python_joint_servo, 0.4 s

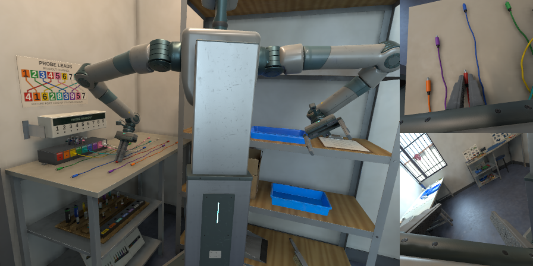R joints 69 111 -134 136 -84 93 -101, -118 -428 1047, -89 31 -33, 45 66 -60, 128. L joints 67 66 -116 104 -104 76 18, 313 507 816, -45 22 -87, 45 89 0, 11. Torso joints 850. Base. Camera -889 128 1235, 98 -7 -20, -6 -100 4
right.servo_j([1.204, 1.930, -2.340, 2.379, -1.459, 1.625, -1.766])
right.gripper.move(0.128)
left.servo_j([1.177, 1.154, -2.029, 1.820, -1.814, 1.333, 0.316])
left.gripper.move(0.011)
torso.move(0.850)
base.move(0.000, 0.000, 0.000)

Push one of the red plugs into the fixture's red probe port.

right.servo_j([1.203, 1.931, -2.341, 2.379, -1.461, 1.625, -1.767])
left.servo_j([1.230, 1.242, -2.041, 1.919, -1.898, 1.398, 0.195])
left.gripper.move(0.000)
